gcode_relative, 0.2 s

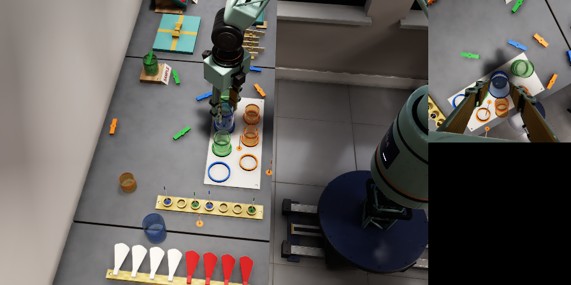R 697 -27 924, 0 0 -100, -64 -77 0, 61. Base. Camera 650 799 1979, 5 -55 -84, -99 -10 0

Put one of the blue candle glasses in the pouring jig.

G91 G1 X0.4 Y0.5 Z-7.9 A0.0 B0.0 C0.0 S55.9
